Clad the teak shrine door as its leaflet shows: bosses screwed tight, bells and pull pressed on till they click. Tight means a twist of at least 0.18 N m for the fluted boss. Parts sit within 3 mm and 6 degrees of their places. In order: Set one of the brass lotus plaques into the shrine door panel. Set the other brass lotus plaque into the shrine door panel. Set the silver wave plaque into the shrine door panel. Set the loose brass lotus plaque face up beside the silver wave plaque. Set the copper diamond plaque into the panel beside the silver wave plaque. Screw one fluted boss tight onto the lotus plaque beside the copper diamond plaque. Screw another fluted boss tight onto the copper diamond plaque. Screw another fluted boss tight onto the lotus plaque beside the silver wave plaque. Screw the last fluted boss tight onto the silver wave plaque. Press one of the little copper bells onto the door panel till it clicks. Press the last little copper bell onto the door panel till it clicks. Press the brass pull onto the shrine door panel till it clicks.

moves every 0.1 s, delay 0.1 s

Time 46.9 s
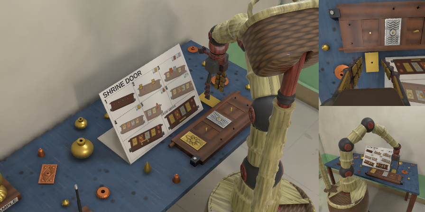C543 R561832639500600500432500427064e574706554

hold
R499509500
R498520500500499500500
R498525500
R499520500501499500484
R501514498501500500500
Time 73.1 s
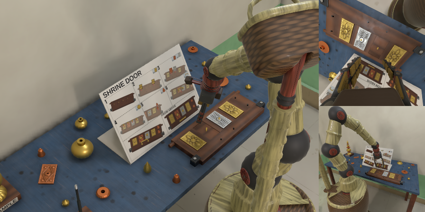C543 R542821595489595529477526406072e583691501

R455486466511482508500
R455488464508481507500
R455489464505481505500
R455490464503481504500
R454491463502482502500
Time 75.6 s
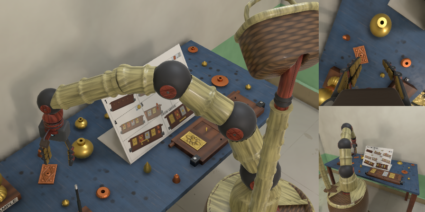C543 R411824540498600501599502487072e506722518

R476509504499491499500
R486509503500494501500
R494509502
R499507500500499501500
R501504500
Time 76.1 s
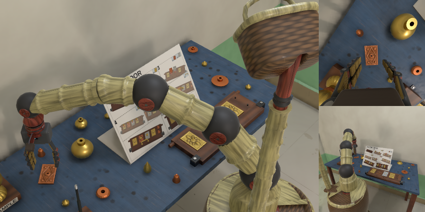C543 R401830541500600500600500499072e498730519

hold
R501499501
hold
hold
Re498509500
hold
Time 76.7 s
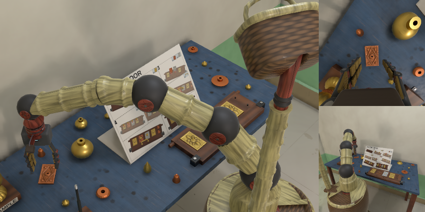C543 R401832541500600500600500500072e498731519

R502500501
R502506503
R502513506
R502519506
R502520504
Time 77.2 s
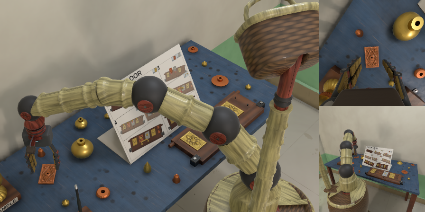C543 R401834542500600500600500500072e497732520

R502516501
R502510500501499501476
R502505500
R502501500
R501499501
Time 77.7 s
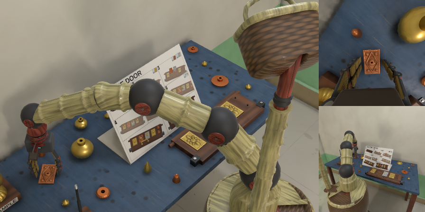C543 R401843543500600500600500501072e496735520

hold
hold
hold
hold
hold
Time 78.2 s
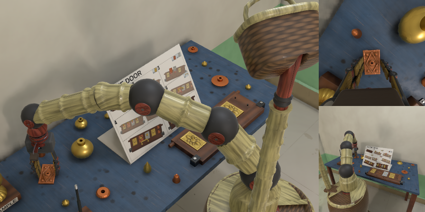C543 R401843543500600500600500501055e496735520

hold
R501498500500500500490
R502497500
R504491499
R509482499500499501500
R522476497500497503500
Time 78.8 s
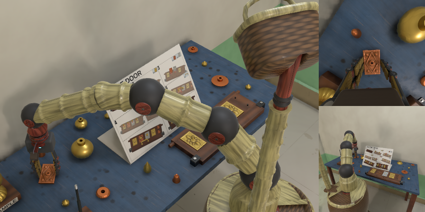C543 R402840543499600501600501501055e498733520

R539476495501494505500
R549478493502493508500
R551479494503493511500e550454490
R550482495504493512500e553459490
R548483496505493514500e556465489
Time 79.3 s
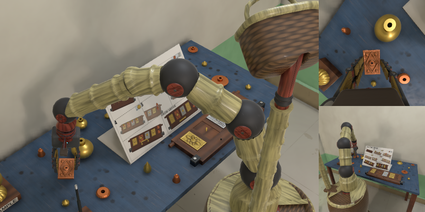C543 R423831540484599504598515512055e518713516

R549486496506494514500e559472488
R549483498507494515500e561475487
R551483499507494514500e561479487
R553484502508493513500
R555484505509493510500
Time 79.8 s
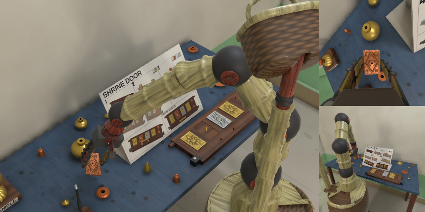C543 R449824538457590512588539527055e552697509

R556486510509494506500
R555488515509495502500
R553491521509495498500
R552493526509495495500
R552495530509496493500
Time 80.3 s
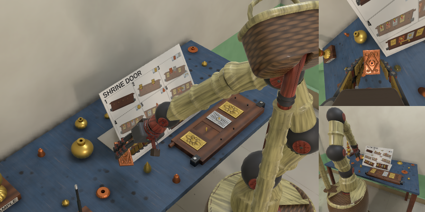C543 R480818546449583522581538545055e586693500

R551498533509496492500
R551500535508496491500
R550501535507496488500
R550502535504496485500
R548503534500495482500
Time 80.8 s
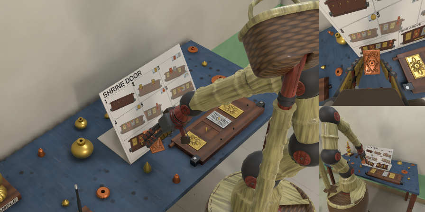C543 R503819560460587529581520555055e594693493

R545504532496495481500
R543504530494495482500
R543505529492495483500
R545505530490494484500
R547506532489493486500
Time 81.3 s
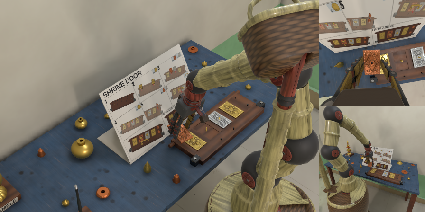C543 R528823577488598514577501563055e583690501

R547507532490493488500
R543508530493494492500
R536508525495495495500
R528507519497495496500
R520507514
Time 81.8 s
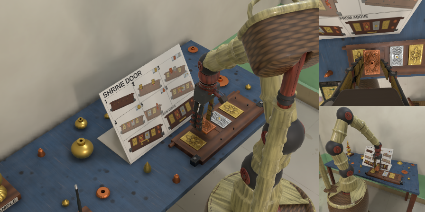C543 R547827590498600501570501571055e578691515

R511508508500498499500
R505509503
R502506500
R501502500
R500500500
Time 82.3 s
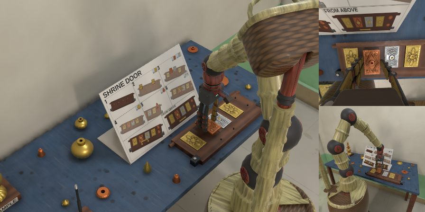C543 R552831593500600500568500573055e577693521

hold
R500499499
hold
hold
R500499500499500500500
R499501501
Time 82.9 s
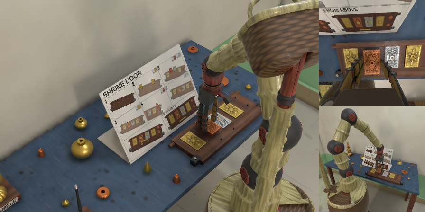C543 R551832593500600500568500573055e576693521

R498502501498500500500
R498503501
R499503500498500501500
R500504499
R501507499498500501500
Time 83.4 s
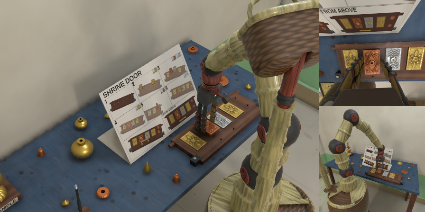C543 R550834594499600497568503573055e575694525

R501509498
R501508498499500500500
R500505498
R500502499
R501501500
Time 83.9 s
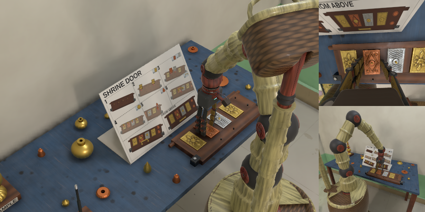C543 R550838594499600495568505573055e574695529

R501500502
R500499502
R500500501503500500500
R500501500505500499500
R500501499504500499500
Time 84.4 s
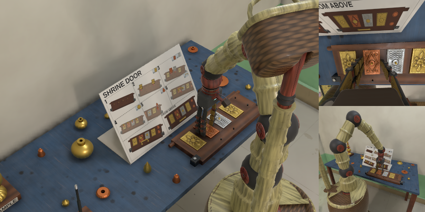C543 R550839594500600498568501573055e574695528

R501500498502500499500
R501500498
hold
hold
R501500498500500500510
R501500498500500500509
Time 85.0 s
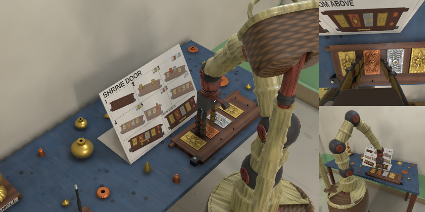C543 R550839594500600501568499573055e574695527

hold
hold
hold
hold
hold
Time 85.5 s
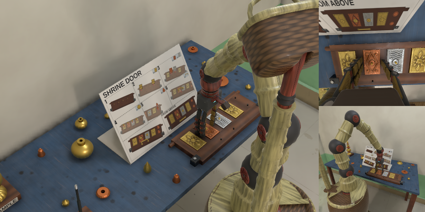C543 R550840594500600501568499573064e574695527

hold
R499493500
R497483500
R491470502
R483459503
R475452504500500500476
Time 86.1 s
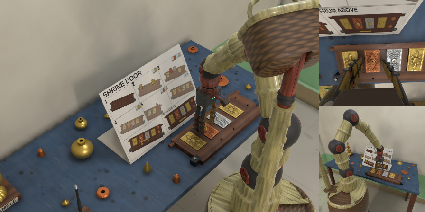C543 R549834594501600501568499573064e575694523

R472451505
R470452507
R469453508499500501500
R468453508499497501500
R468454509499492501500
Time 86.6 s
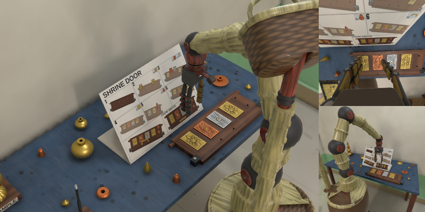C543 R534809597501600501568499573061e575690517

R467455510500488501500
R466457511500485501500
R464458513500484500500
R462461515500485500500
R460464517499485501500
